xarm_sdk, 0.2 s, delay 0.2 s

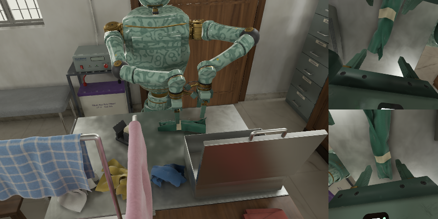R 501 87 78, 0 3 -100, 100 1 0, 68. L 483 207 98, 9 -8 -99, -100 0 -9, 90. Base. Camera 1381 25 769, -81 0 -59, 3 100 -3
right.set_servo_cartesian([501.4, 87.3, 78.4, 180.0, -1.5, 90.4])
right.set_gripper_position(522)
left.set_servo_cartesian([482.9, 206.5, 98.0, -174.9, -4.9, -90.2])
left.set_gripper_position(694)
base.move(0.0, 0.0, 0.0)

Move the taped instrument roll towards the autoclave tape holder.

right.set_servo_cartesian([500.5, 100.3, 52.3, 179.8, 0.1, 90.4])
left.set_servo_cartesian([482.9, 206.2, 98.1, -174.9, -4.9, -90.2])
